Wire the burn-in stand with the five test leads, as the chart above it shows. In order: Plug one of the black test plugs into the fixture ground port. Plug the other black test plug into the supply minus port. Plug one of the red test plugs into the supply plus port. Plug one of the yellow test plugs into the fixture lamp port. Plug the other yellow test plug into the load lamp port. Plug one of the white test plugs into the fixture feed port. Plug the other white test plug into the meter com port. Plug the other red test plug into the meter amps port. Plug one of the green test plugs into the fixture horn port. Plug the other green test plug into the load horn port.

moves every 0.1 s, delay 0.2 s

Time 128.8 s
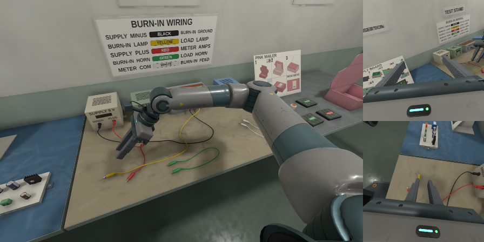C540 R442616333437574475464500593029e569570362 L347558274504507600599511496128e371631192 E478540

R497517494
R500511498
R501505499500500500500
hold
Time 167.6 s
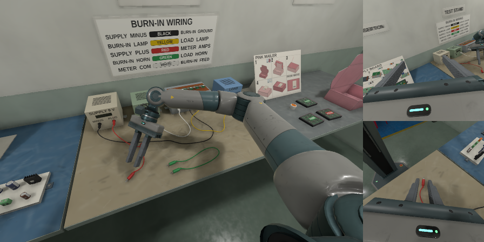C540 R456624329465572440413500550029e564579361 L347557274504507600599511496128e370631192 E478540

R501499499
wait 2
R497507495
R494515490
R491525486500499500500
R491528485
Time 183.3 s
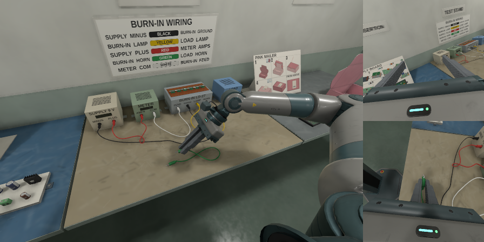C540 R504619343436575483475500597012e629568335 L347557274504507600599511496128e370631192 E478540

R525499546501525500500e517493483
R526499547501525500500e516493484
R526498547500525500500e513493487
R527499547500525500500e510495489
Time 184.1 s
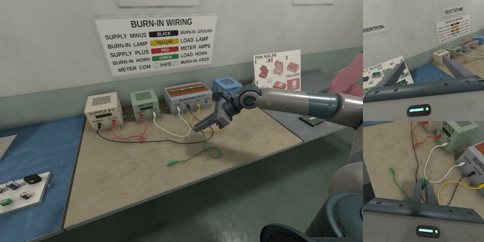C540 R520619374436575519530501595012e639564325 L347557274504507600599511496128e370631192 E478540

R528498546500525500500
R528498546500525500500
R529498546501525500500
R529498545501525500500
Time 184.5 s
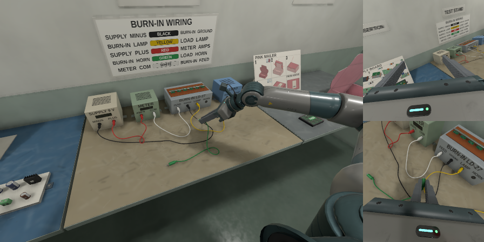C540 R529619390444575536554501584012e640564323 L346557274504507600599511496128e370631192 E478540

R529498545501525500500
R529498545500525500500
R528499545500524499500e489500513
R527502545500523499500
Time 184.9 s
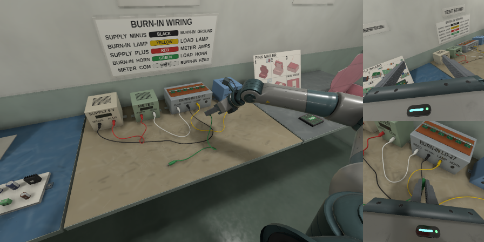C540 R538619405456575550575501566012e639565324 L347557274504507600599511496128e370631192 E478540

R524505546501522499500
R517510545501519500500
R510516543501515500500
R502518537
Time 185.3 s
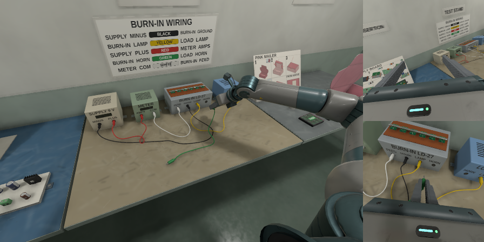C540 R546620420470575559590500545012e635565329 L347557274504507600599511496128e370632192 E478540

R497518530
R495513522
R494508515
R497502509
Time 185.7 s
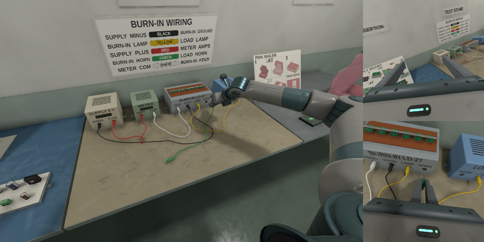C540 R547626432476575562594500535012e629569335 L347557274504507600599511496128e370632192 E478540

hold
hold
hold
hold
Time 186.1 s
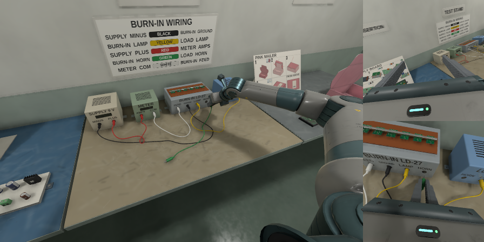C540 R546627435477575562594500535012e626570337 L347557274504507600599511496128e370632192 E478540

hold
R500499499
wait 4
R499499499
hold
hold
hold
R498499503
R496499508
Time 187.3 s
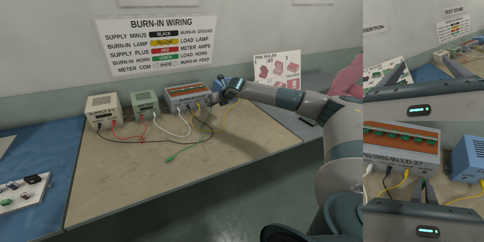C540 R546627435477575562594500535012e626570337 L347557274504507600599511496128e370632192 E478540

R495499511e489500509
R495499512e489499509
R495499512e490499508
R496499512e490499508
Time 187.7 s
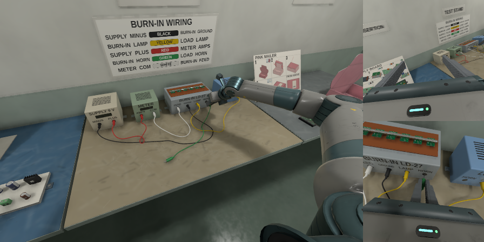C540 R544627438476575562594500535012e624570339 L347557274504507600599511496128e370632192 E478540

R495498513501500500500
R495499513
R496499510
hold
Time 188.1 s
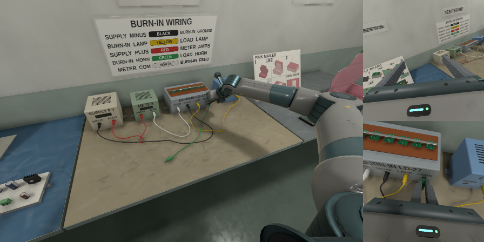C540 R543627441477575561594500535012e621569341 L347557274504507600599512496128e370631192 E478540

R499498503
R500498500
R500498498
R500498497
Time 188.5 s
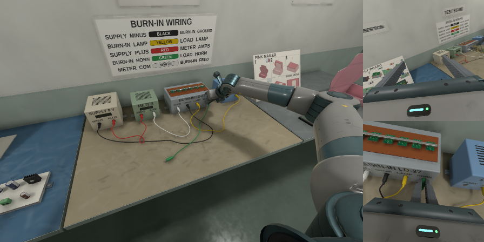C540 R543627442477576561594500535012e619569343 L346557274504507600599511496128e369631192 E478540

hold
hold
hold
R500497497500500501517
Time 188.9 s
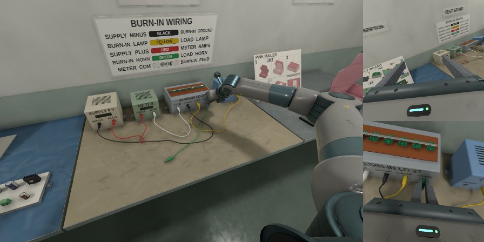C540 R543627442477575562594499535012e620569341 L347557274504507600599511496128e370631191 E478540

hold
R501498498
hold
R501496497
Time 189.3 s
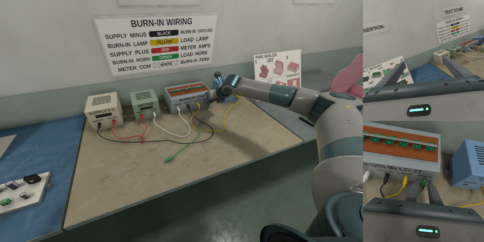C540 R543627441477575562594500535029e621569341 L347557274504507600599511496128e370631192 E478540

R503487493
R504476487
R505466481501499500500
R501463473500495500500
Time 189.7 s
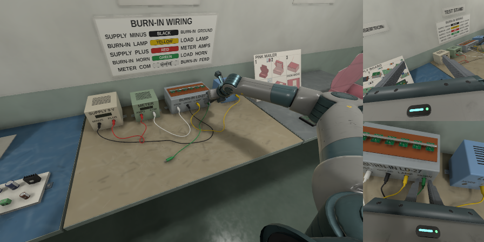C540 R544625440477575562594500535029e621569341 L347557274504507600599511496128e370631191 E478540

R495464464500489500500
R487473458500483500500
R481484457500479500500
R476493458500477500500
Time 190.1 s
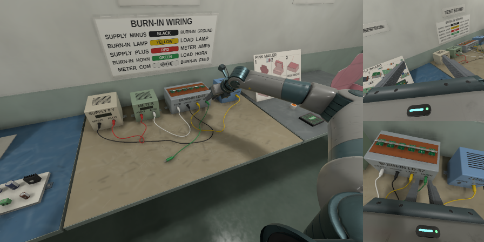C540 R543614432473574561591500541029e627565337 L347557274504507600599511496128e370631192 E478540

R473499459500476500500
R473501458500475500500e507497493
R473501458500475501500e507497493
R473501457500475501500e505497495
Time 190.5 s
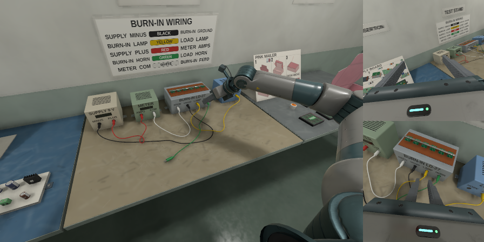C540 R536611418459574553578499562029e632564333 L347557274504507600599511496128e370631192 E478540

R474501458500475501500
R474501457500475501500
R474501457499475501500
R474501457499475500500
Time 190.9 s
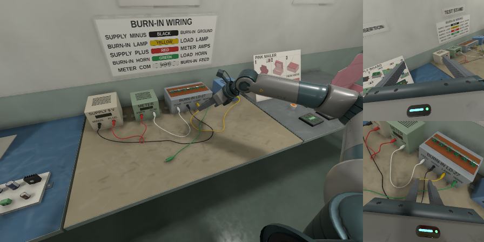C540 R527612405445574540558499581029e634563330 L347557274504507600599511496128e370631192 E478540

R475501457500475500500
R475501457500475500500
R476501456500475501500
R476501456499475501500
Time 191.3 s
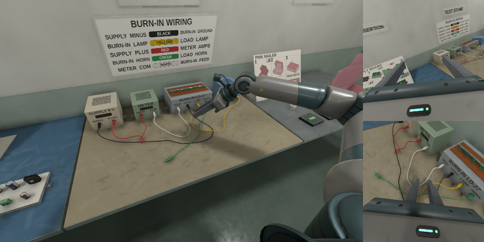C540 R519613391437574523533500594029e634564331 L347557274504507600599511496128e370631192 E478540

R477501457499476501500
R476501457500476500500
R477501457500476500500e484504514
R477501456500475500500e481504516
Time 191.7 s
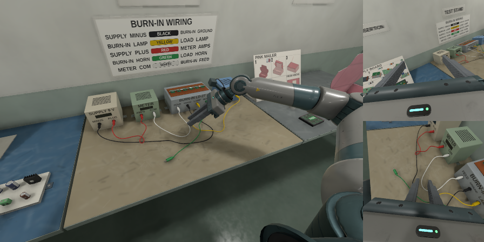C540 R511613377432573504507500600029e631565333 L347557274504507600599511496128e370631192 E478540

R478501456499475500500e480503517
R478502457499475501500
R479502458499476501500
R481504461500478501500
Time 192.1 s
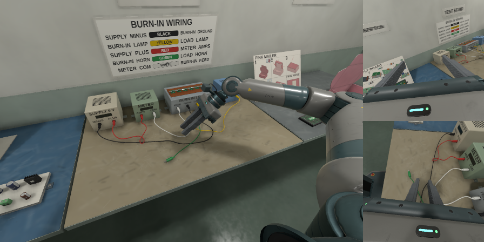C540 R503614363434574486479500598029e626567337 L347557274504507600599511496128e370631192 E478540

R483506464500480500500
R486512470500483500500
R490517478500487500500
R494520486500492500500
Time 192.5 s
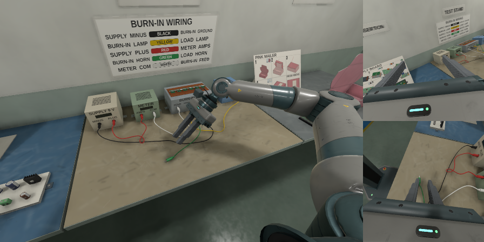C540 R497616351439573470456500590029e619569343 L347557274504507600599511496128e370631192 E478540

R498519492
R500514496
R501508499
hold
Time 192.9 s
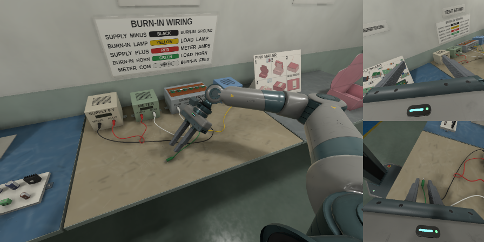C540 R495622346442573464448500585029e615573345 L347557274504507600599511496128e370631192 E478540

hold
hold
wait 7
R496508497
R491517494500499500500
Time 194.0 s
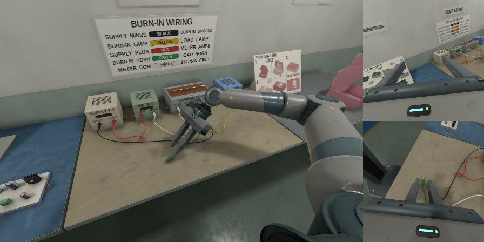C540 R495624346442573464448500585029e615574345 L347557274504507600599511496128e370631192 E478540

R487526492
R487530493
R491527495
R496523497e493508502
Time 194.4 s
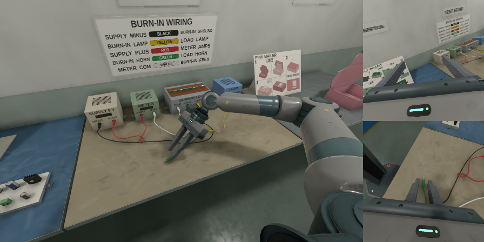C540 R492629345442573463447500585029e613576346 L347557274504507600599511496128e370631192 E478540

R499513498
R500507499
hold
hold
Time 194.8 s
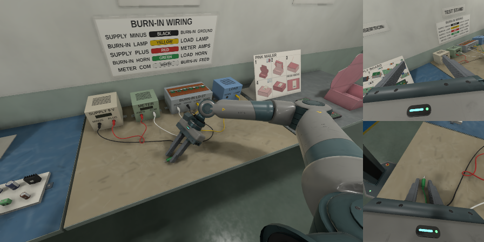C540 R490636344442573463447500585029e610579346 L347557274504507600599511496128e370631192 E478540

hold
R501499499500500500471
hold
hold
hold
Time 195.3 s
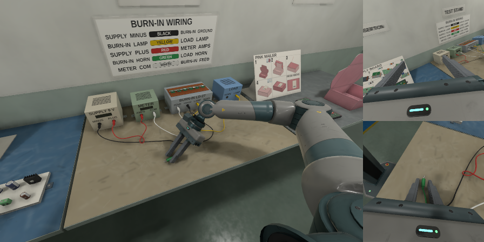C540 R490637344442573464447500585027e610579346 L347557274504507600599511496128e370631192 E478540

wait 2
R501489500
R501478500
R503465502500501500500
R507458506500503500500
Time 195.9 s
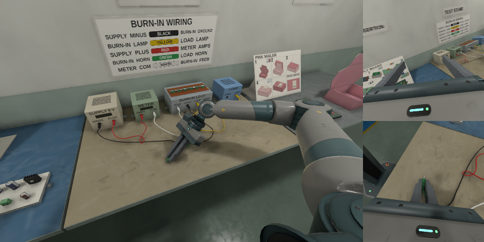C540 R490636344442573463447500585011e611579346 L347557274504507600599511496128e370631192 E478540

R517460517500509500500
R528466528500515500500
R538477537500521500500
R543487542500524501500
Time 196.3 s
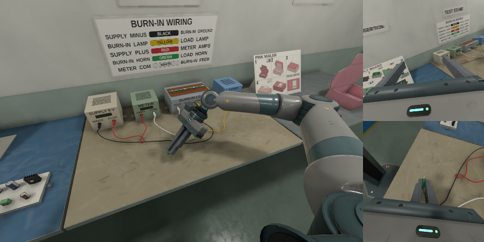C540 R492624346441573466450500586011e613574346 L347557274504507600599511496128e370631192 E478540

R545495545500525501500
R546498546500525500500e536489470
R546499546500525500500e531488472
R547499546501525500500
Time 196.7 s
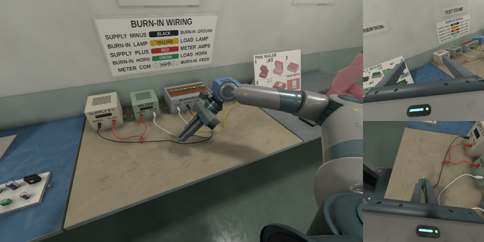C540 R504619359434573481473500596011e626570337 L347557274504507600599511496128e370631192 E478540

R547499546501526500500
R548499546501526500500
R548499546500526500500
R548499546500525500500
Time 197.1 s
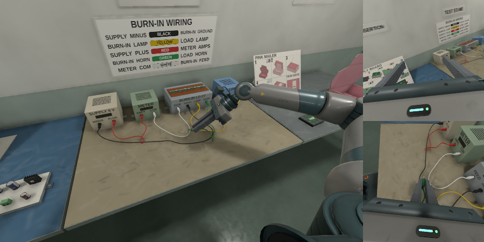C540 R519619374432573500500500600011e636567328 L347557274504507600599511496128e370632192 E478540

R548498546500525500500
R548498546501525499500
R549498546501526499500
R549499545501526499500
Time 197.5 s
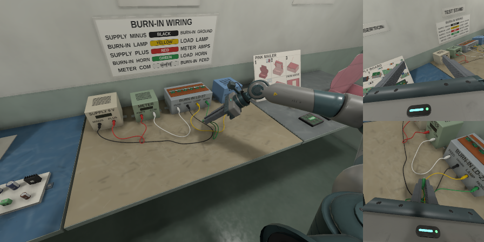C540 R534619389434573519529501596012e642565321 L347557274504507600599511496128e370632192 E478540

R550499545500526500500
R550499545500526500500
R550498545500526500500
R550498545501525500500
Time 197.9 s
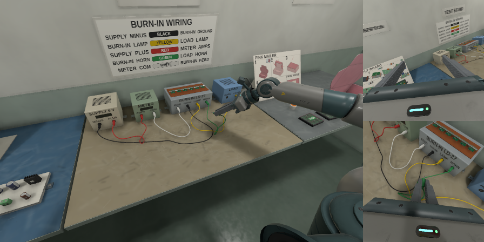C540 R550619405443573537555500584012e645563317 L346557274504507600599511496128e370632192 E478540

R550498544501525499500
R550499544501525499500e497497506
R548501544501525499500e493499510
R544503545501524500500
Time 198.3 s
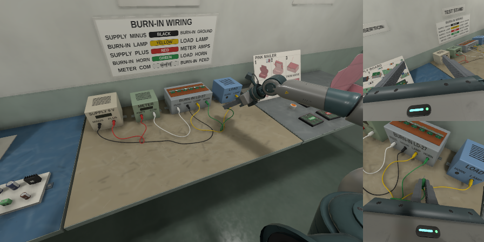C540 R566619419455573551576501565012e646563316 L346557274504507600599511496128e370632192 E478540

R535509545500520500500
R524515544500516499500
R511519538500510499500
R501519531
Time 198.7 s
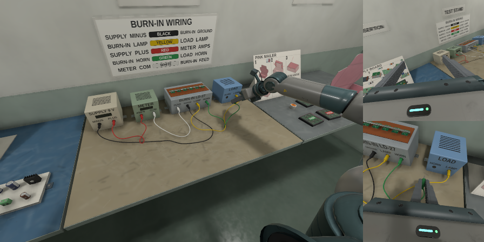C540 R581620434470573561590501543012e643563320 L346557274504507600599511496128e370631192 E478540

R495514523
R494508517
R495503510501500500500
hold
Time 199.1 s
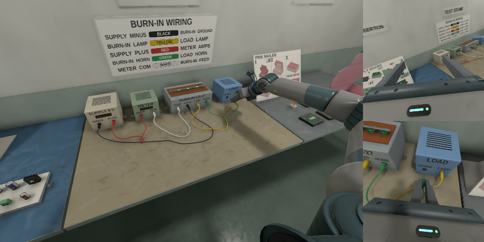C540 R583626446476574563594500535012e637566327 L347557274504507600599511496128e370631192 E478540

R499499501
hold
hold
hold
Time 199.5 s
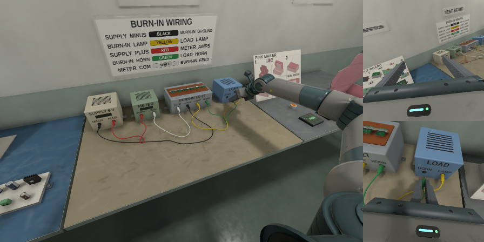C540 R582627448476573564594500535012e635567329 L347557274504507600599512496128e370631192 E478540

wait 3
R499498499
hold
hold
R497498503
R495498506
R494499509
R495499511
R496499512
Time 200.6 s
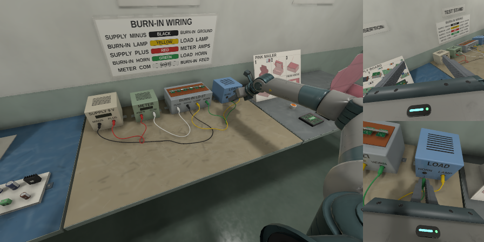C540 R581627449476573564594500535012e634568330 L347557274504507600599511496128e370631192 E478540

R495498512
R494498513501500500500
R494498513
hold
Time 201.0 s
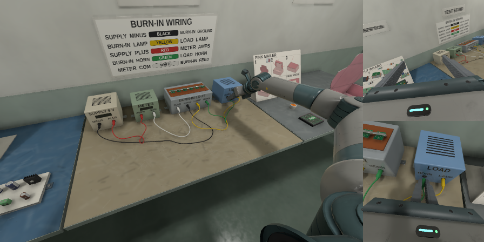C540 R580627453476574563594500535012e630568333 L347557274504507600599511496128e370631192 E478540

hold
R498498504
R499498500
R500498498
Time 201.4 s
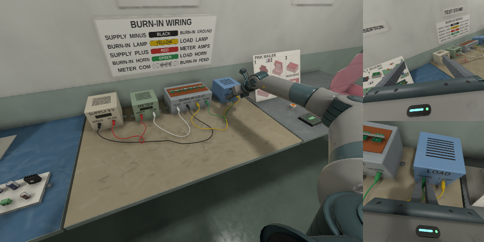C540 R579627456477574563594500535011e628569336 L346557274504507600599511496128e370631192 E478540

R500497497
hold
R499497497
hold
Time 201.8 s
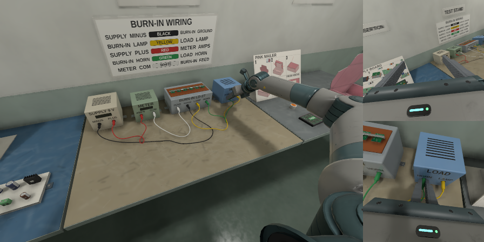C540 R579627455477574564594500535011e629569334 L346557274504507600599511496128e370631192 E478540

hold
R499497497501500500518
hold
R500498497500500500500
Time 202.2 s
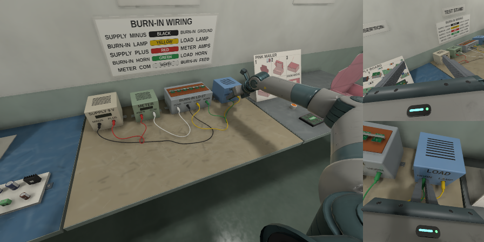C540 R579627455477573564594500535012e629569334 L347557274504507600599512496128e370631191 E478540

hold
R501499499
R502491496
R503482491
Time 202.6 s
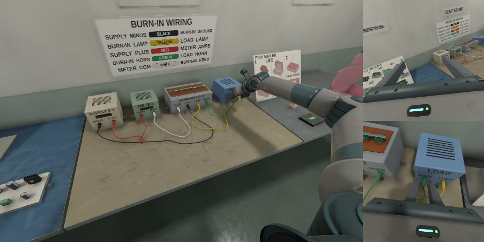C540 R579627454477573564594500535029e630569334 L347557274504507600599511496128e370631192 E478540

R505472484
R507465479
R510459473
R512456468500500500540
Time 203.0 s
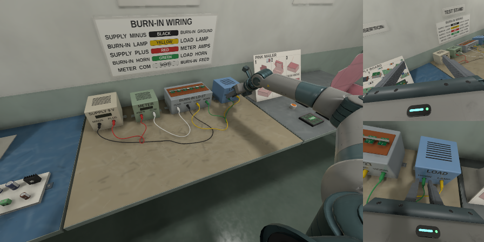C540 R580621451477573564594499535029e632567332 L347557274504507600599511496128e370631192 E478540

R514456461500500500540
R516459457500500500527
R516464457
R514469460
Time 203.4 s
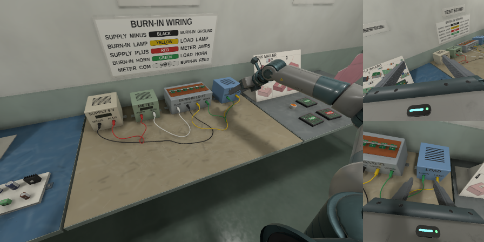C540 R584608441477573564594499534077e639563324 L347557274504507600599511496128e370631192 E478540

R512475466
R509479472
R507485478
R505489484
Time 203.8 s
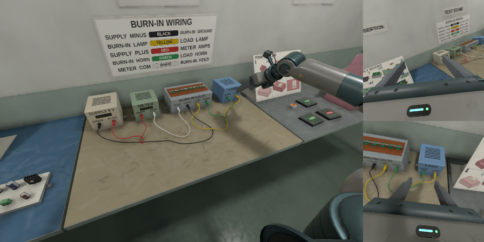C540 R588598429477573565594499534077e647559314 L346557274504507600599511496128e370631192 E478540

R503493490
hold
hold
R500498499
